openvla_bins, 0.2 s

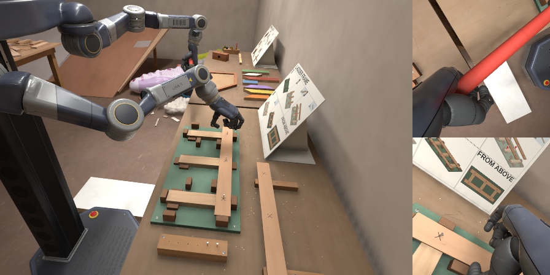R 78 -33 922, -2 81 59, 99 10 -10, 35, tips 15 12 111, 15 81 112, 6 43 74, -10 40 66, -21 39 59. L -134 -352 1227, -80 55 22, -59 -72 -36, 0, tips 35 -65 102, 21 -42 64, 5 -40 64, -10 -37 60, -22 -34 57. Base. Camera 573, 3 -84 -55

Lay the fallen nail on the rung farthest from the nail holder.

128 128 129 128 128 128 93 128 128 128 128 128 128 128 128 128 128 128 128 128 128 128 128 128 130 131 127 130 0 128 128 128 128 128 128 129 128 128 128 128 128 128 128 128 128 121 128
